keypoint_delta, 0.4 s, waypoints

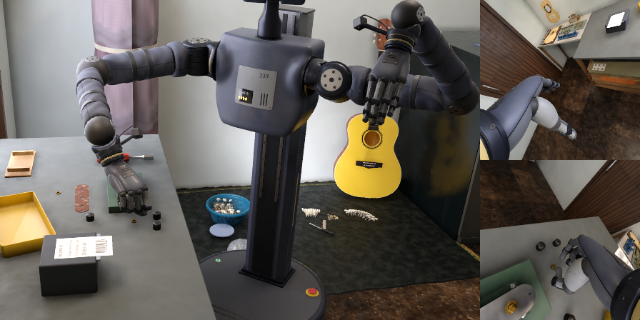R -222 716 1266, 0 100 0, 76 0 -65, 10, tips 17 29 106, 18 64 108, 6 44 74, -10 40 66, -21 39 60. L 325 394 1217, 0 100 0, 45 0 89, 96, tips 15 12 123, 21 -106 124, 4 -106 125, -13 -107 122, -28 -104 102. Camera 740, 2 40 92, 100 -6 0

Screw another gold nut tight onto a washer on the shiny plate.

R501530501495499501504499497t500500500i500499500m500500500r500500500l500500500 L500500500
